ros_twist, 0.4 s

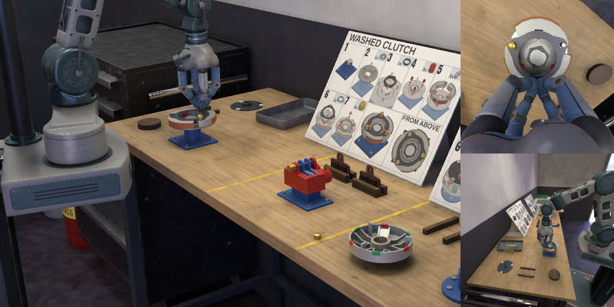R 403 256 100, 1 1 -100, -2 100 1, 2, tips 0 -11 158, 10 0 158, 0 10 159, -10 0 159. Base. Camera 26 -1599 654, 22 91 -35, 97 -25 -5

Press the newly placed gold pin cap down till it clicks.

twist: {linear: {x: -0.002, y: -0.001, z: 0.032}, angular: {x: 0.00, y: 0.00, z: 0.00}}
gripper: {position: 0.000}
thumb: {thumb_x: 0.000, thumb_y: 0.000, thumb_z: 0.000}
index: {index_x: 0.000, index_y: 0.000, index_z: 0.000}
middle: {middle_x: 0.000, middle_y: 0.000, middle_z: 0.000}
ring: {ring_x: 0.000, ring_y: 0.000, ring_z: 0.000}
cmd_vel: {linear: {x: 0.000, y: 0.000}, angular: {z: 0.000}}
